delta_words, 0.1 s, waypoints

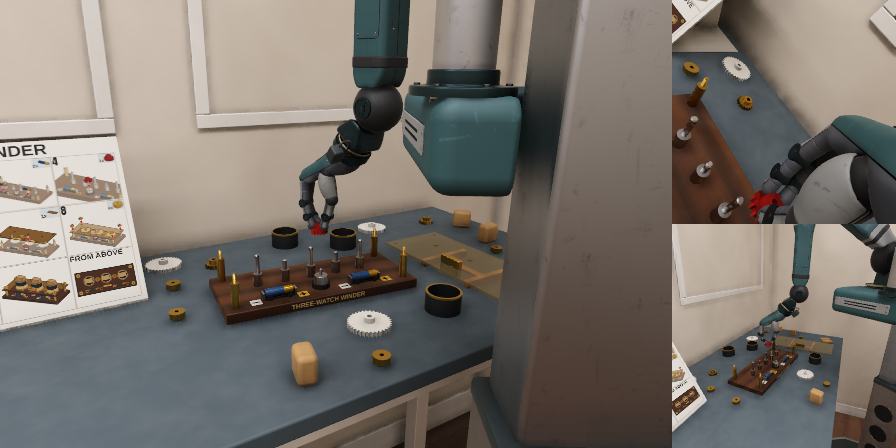R -29 261 829, -1 100 1, -71 -1 70, 8, tips 16 34 124, 25 57 126, 7 58 125. Base. Camera 385, 0 31 95, 100 -1 0

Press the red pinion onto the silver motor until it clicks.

R down 10 near 40 ccw 2 close 8t501514496i498492497m500493497 B500500500
